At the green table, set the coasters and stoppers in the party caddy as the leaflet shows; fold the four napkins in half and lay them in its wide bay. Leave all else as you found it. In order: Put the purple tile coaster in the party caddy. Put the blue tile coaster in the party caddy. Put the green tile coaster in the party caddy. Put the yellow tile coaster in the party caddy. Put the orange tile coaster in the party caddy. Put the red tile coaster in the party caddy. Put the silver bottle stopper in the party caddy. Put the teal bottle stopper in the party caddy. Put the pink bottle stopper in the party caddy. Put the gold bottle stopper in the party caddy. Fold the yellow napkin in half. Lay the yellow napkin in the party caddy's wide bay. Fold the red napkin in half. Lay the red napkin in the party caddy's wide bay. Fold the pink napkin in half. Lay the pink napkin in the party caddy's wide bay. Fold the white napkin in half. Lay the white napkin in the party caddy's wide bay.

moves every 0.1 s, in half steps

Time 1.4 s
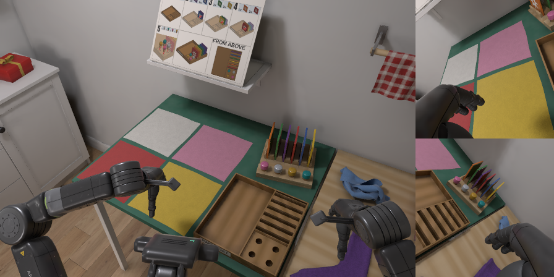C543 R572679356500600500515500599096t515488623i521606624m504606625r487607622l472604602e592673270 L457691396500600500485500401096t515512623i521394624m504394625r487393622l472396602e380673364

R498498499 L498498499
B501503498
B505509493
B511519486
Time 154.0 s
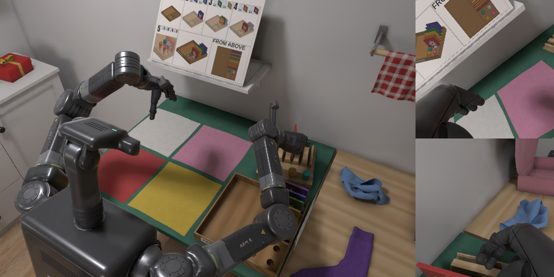C543 R575712473522575563595500467028t515526624i524568625m507568625r490540566l478539559e539699376 L458664468500600500448500414096t515512623i521394624m504394625r487393622l472396602e383661466

R502510510e495496506
R503510508
R503508508
R502510510
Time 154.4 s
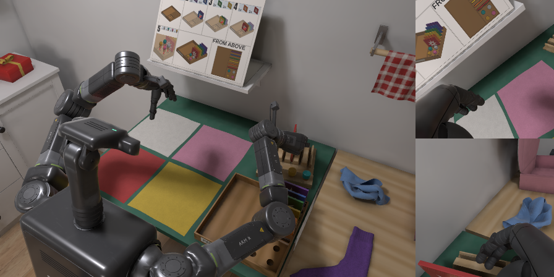C543 R576714476522575563595500467028t515526624i524568625m507568625r490540566l478539559e538699377 L458664468500600500448500414096t515512623i521394624m504394625r487393622l472396602e383661466

R501508507
R501504503
hold
hold
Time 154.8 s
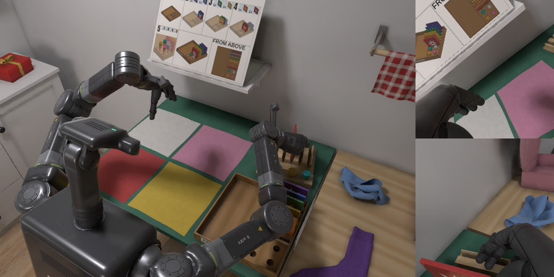C543 R576716477522575563595500467028t515526624i524568625m507568625r490540566l478539559e537699378 L458664468500600500448500414096t515512623i521394624m504394625r487393622l472396602e383661466

hold
R498496499
Rt500503500i500498500m500497500
Rt500506500i500496500m500495500
Ri500496500
Rt500505500i500495500m500495500
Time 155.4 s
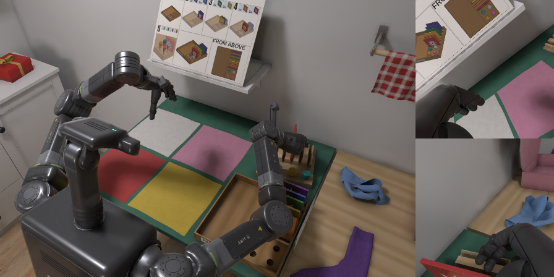C543 R576716477522575563595500467019t515530625i524565625m507564625r490540566l478539559e537699378 L458664468500600500448500414096t515512623i521394624m504394625r487393622l472396602e383661466

Rt500505500i500495500m500495500
Ri500495500m500495500
Rt500505500i500495500m500495500
Rt500505500i500495500m500495500
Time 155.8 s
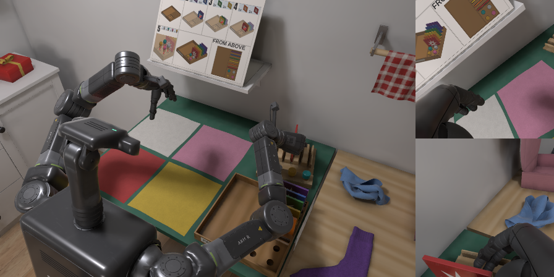C543 R576716477522575563595500467008t515535625i524559625m507558625r490540566l478539559e537699378 L458664468500600500448500414096t515512623i521394624m504394625r487393622l472396602e383661466

Rt500505500i500495500m500495500
Rt500500499i500495500m500499500
Rt500503499i499499500m500498499
Rt500509497i499497499m499496498r500500499l501500499
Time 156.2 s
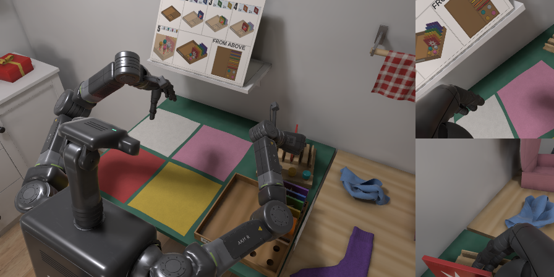C543 R576716477522575563595500467005t515536625i524555626m507556626r490540566l478539559e537699378 L458664468500600500448500414096t515512623i521394624m504394625r487393622l472396602e383661466

Rt501515495i499496498m499494497r500500497l501500497
Rt501517494i499494497m499493496
Ri498493497r500500497l501500497
Rt501515495r500500497l501501497
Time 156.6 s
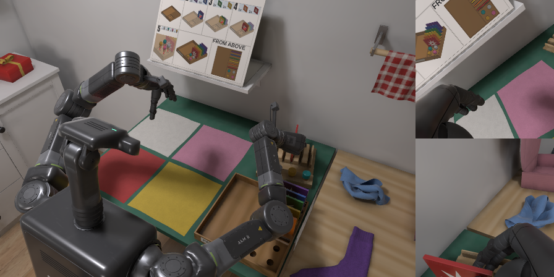C543 R576716477522575563595500467002t515538624i524555625m506556625r490540562l479539556e537699378 L458664468500600500448500414096t515512623i521394624m504394625r487393622l472396602e383661466

Rr500500497
Rr500500497l500500498
Rm500492497r500500497l500500498
hold
hold
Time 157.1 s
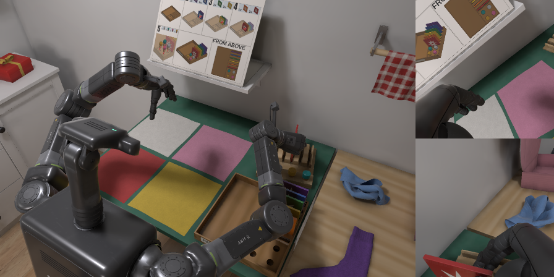C543 R576716477522575563595500467002t515538624i523555625m507556626r491540558l479540553e537699378 L458664468500600500448500414096t515512623i521394624m504394625r487393622l472396602e383661466

R499494497r499501498l500501499
R499492497
R499486497
R499480497r500502499l500501499
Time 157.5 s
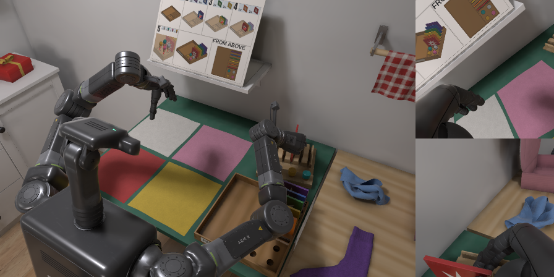C543 R576714477522575563595500467002t515538624i523555625m507556626r490541557l479541552e537699378 L458664468500600500448500414096t515512623i521394624m504394625r487393622l472396602e383661466

R500474496
R499470493
R498464490
R497458488
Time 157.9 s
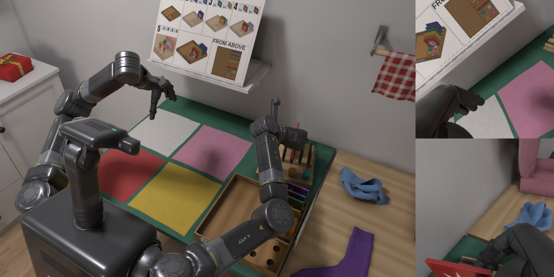C543 R576708476522575563595500467002t515538624i523555625m507555625r490542556l478541551e538697378 L458664468500600500448500414096t515512623i521394624m504394625r487393622l472396602e383661466

R495452482
R493450477
R490446469
R489444462e517482477
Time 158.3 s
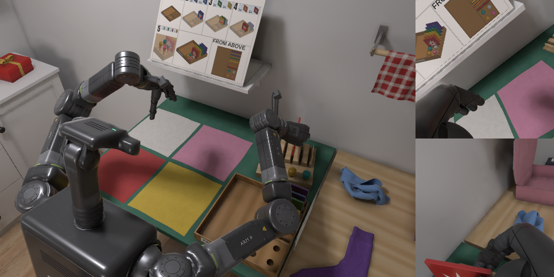C543 R575698471522575563595500467002t515538624i523555625m507555625r490542556l478541551e540694376 L458664468500600500448500414096t515512623i521394624m504394625r487393622l472396602e383661466

R491446454e521484470
R492448447e522484466
R489450444502498501500
R489454444502496501500
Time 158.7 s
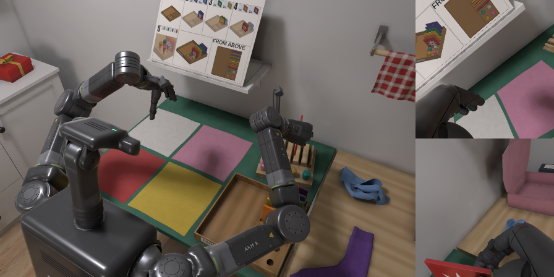C543 R573688460521574564595500468002t515538624i523555625m507555625r490542556l478541551e545690369 L458664468500600500448500414096t515512623i521394624m504394625r487393622l472396602e383661466

R488462441502490501500
R487468439501486498500
R486478436503478499500
R484486435502472501500e526508422
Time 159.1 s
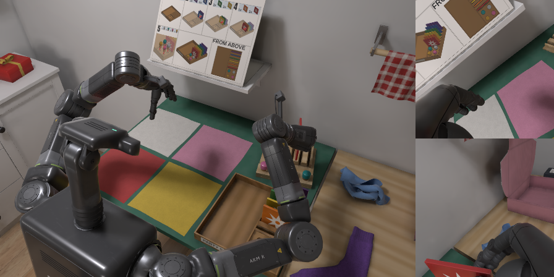C543 R570683448514573567598500480002t515538624i523555625m507555625r490542556l478541551e550691357 L458664468500600500448500414096t515512623i521394624m504394625r487393622l472396602e383661466

R484492435502470501500e525508414
R481492436502468501500e519508412
R481496438504466502500e513510411
R481492438504466502500e508504407
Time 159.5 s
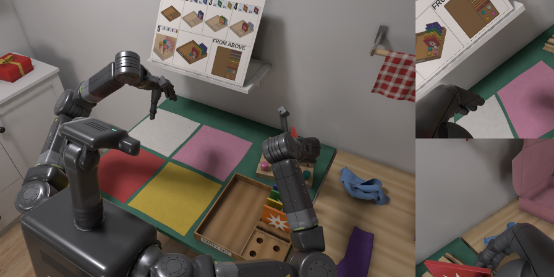C543 R566682435497572569600501503002t515538624i523555625m507555625r490542556l478541551e554693339 L458664468500600500448500414096t515512623i521394624m504394625r487393622l472396602e383661466

R484496440502468501500
R484496440502470501500
R483496441504468502500
R482494441504468500500
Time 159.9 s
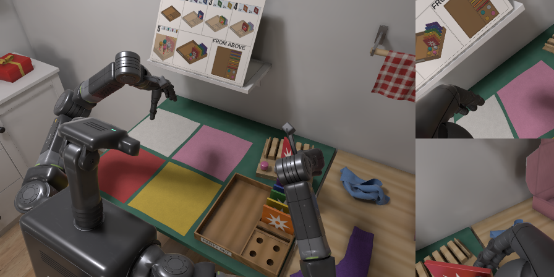C543 R563682422481571568597501525002t515538624i523555625m507555625r490542556l478541551e554692319 L458664468500600500448500414096t515512623i521394624m504394625r487393622l472396602e383661466

R482494439503468499500
R481494436502466501500
R482494439504466502500
R482494439504466502500
